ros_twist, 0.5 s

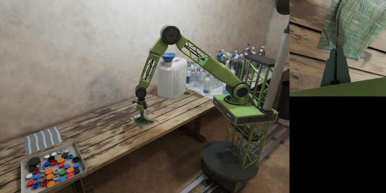R 815 -59 762, 0 0 -100, -46 -89 1, 2. Base. Camera 910 1210 1569, -9 -90 -43, -99 11 -4

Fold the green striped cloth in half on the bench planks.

twist: {linear: {x: 0.032, y: 0.091, z: -0.102}, angular: {x: -0.01, y: 0.00, z: 0.24}}
gripper: {position: 0.000}
cmd_vel: {linear: {x: 0.000, y: 0.000}, angular: {z: 0.000}}
